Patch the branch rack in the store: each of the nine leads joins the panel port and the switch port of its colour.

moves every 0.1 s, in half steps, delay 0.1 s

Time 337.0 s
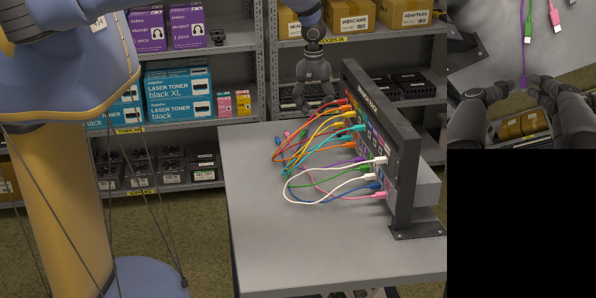C529 R562687646502600503408500538022t500477676i515522678m485522678e512547561

R492512504500496500500
R494522504500492500500
R497528503500490500500e503516509
R497526501500492500500e503516509
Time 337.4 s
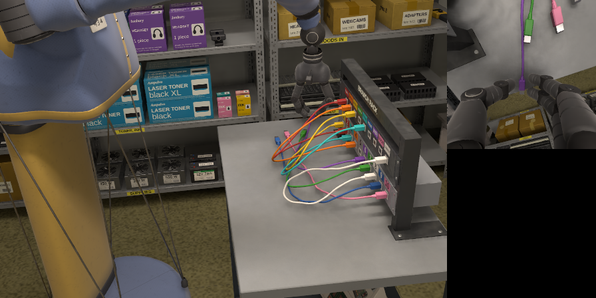C529 R562691647501600503406500535022t500477676i515522678m485522678e513549561

R497518501500494500500e503514505
R497510501e502512501
R497504501e501508503
hold
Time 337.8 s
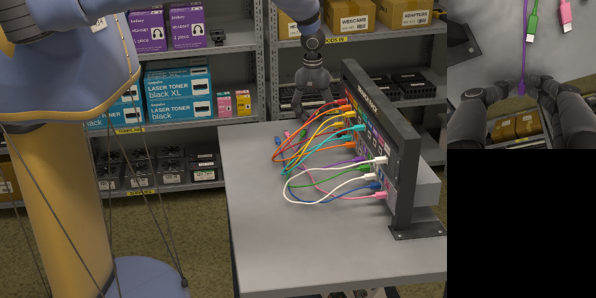C529 R561695647501600503405500531022t500477676i515522678m485522678e513550563

hold
Ri500500501
hold
Rt500504500i500497500m500497500
R500504500i500496500m500496500
R500506500t500504500i500496500
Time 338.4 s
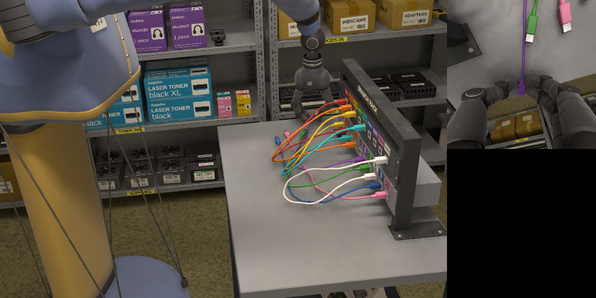C529 R561695647501600503405500531019t500479676i515521678m485521678e513550563

Rt500504500i500496500m500496500
Rt500504500i500496500m500496500
Rt500505500i500496500m500496500
Rt500505500i500496500m500496500
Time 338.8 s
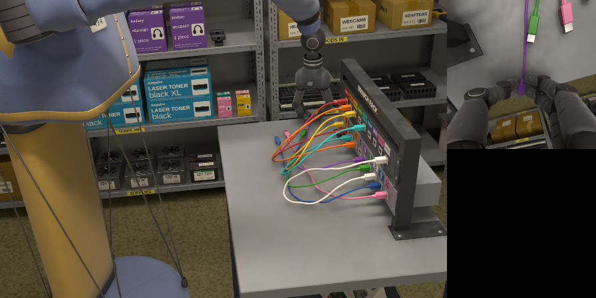C529 R562695646502600503405501531012t500482677i515517678m485516678e513550563

Rt500501500i500501500m500499500
R493506502t500505498i500498499m500497499
Rt500511496i500494498m500492497
Rt500514494i500491497m500490496
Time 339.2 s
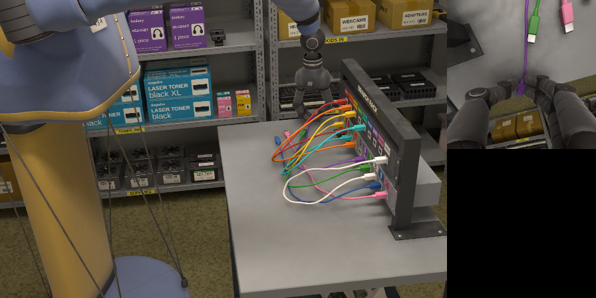C529 R562695646502600503405501531009t500483676i515514677m485515678e513550563

hold
hold
Rt500511496
hold
hold
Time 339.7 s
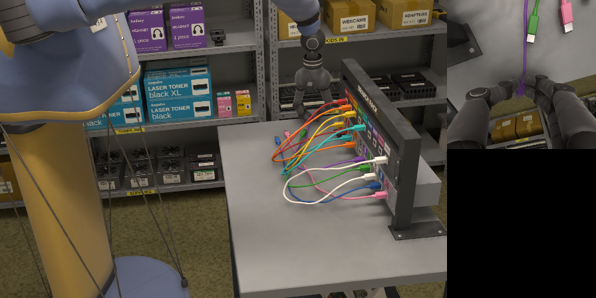C529 R562695646501600503405500531006t500485675i515513677m485515678e513551563

hold
hold
hold
R496496501
R495484503
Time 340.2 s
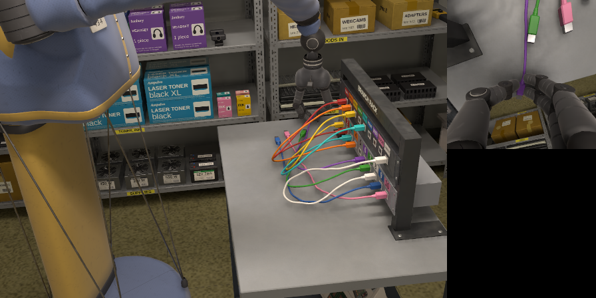C529 R562695646501600503405500531006t500485676i515513677m485515678e513551563

R491462501
R484442499
R460432493500502500500
R436432489500506500500e487452464
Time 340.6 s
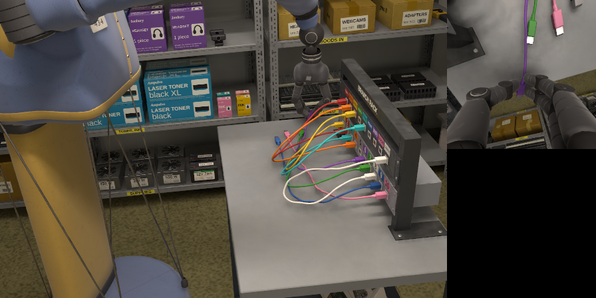C529 R560688646501600503405500531006t500486676i515513677m485515678e512546561

R414450486499510502500e487462456
R403472482501512503500e490480454
R394494481501514504500
R396504478501516504500
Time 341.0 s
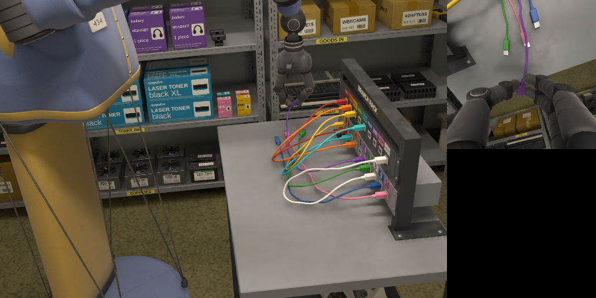C529 R544678643502600503407500537006t500486676i515513677m485515678e509537551

R397508467499516504500
R403506455499516504500e491504446
R410502442501514504500e486502436
R417498432501514503500e481500424
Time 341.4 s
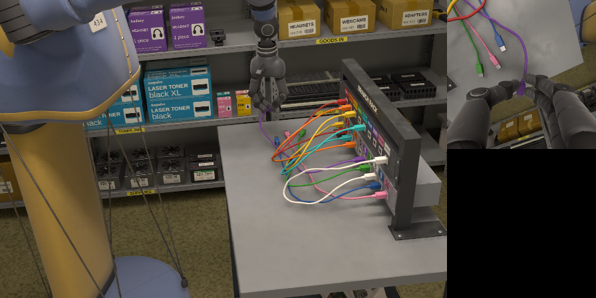C529 R523679637501600504412499547006t500486676i515513677m485515678e508538541

R427494423501516503500e476500416
R436492415499516504500e472498415
R444492409499516504500e466496406
R451490408499516504500e460494400
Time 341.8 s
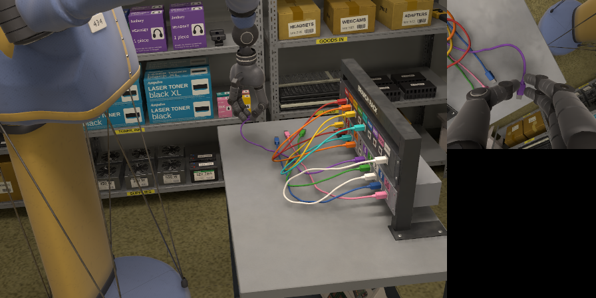C529 R507678621500600505418497557006t500486676i515513677m485516678e502537524

R459488404501516503500e450492397
R464484401499516502500
R470480401499516502500
R476478401499516504500e430490394
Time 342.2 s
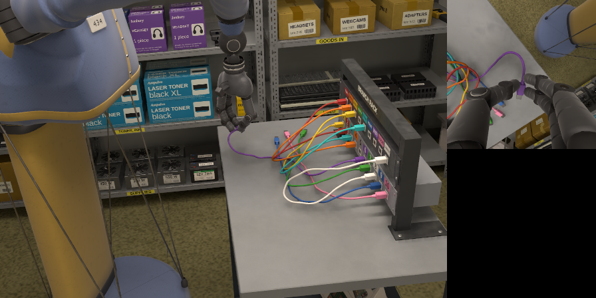C529 R498676600500600505425496566006t500486676i515513677m485516678e492535503

R488474399499516504500e423484398
R498468400499514502500e416482400
R509464404499514502500e414482406
R519460405499516502500e412482416
